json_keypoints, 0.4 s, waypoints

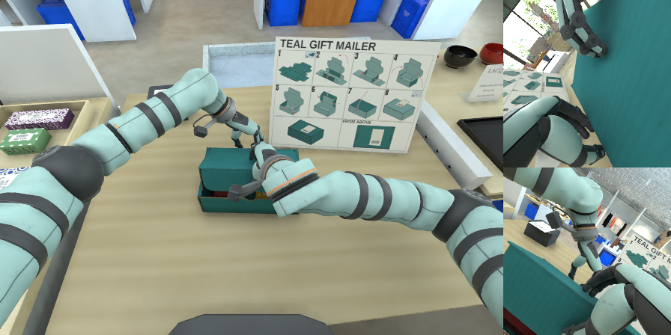R 458 -5 129, 24 26 -94, 97 -2 24, 54, tips 13 5 105, 18 70 105, 4 73 105. L 580 14 70, 5 0 -100, 2 100 1, 19, tips 13 -23 105, 18 -55 106, 4 -56 105. Base. Head 0 45. Camera 146 0 547, 60 0 -80, 0 -100 0
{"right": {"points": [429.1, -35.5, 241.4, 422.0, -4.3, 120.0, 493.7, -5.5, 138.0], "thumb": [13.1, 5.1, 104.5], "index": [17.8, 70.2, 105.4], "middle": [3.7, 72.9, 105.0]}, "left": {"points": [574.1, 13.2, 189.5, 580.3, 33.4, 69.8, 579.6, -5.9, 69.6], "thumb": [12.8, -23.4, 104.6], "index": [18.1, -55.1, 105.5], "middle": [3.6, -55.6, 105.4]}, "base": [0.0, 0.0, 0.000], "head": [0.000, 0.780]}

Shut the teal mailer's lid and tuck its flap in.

{"right": {"points": [424.6, -35.6, 229.8, 426.4, -4.6, 110.6, 480.8, -5.5, 124.4], "thumb": [13.0, 14.1, 104.6], "index": [17.8, 65.9, 105.4], "middle": [3.8, 70.4, 105.3]}, "left": {"points": [573.5, 13.4, 189.3, 580.4, 33.4, 69.6, 579.6, -5.6, 69.4], "thumb": [13.0, -22.9, 105.1], "index": [18.1, -56.1, 104.5], "middle": [3.6, -55.8, 105.5]}}
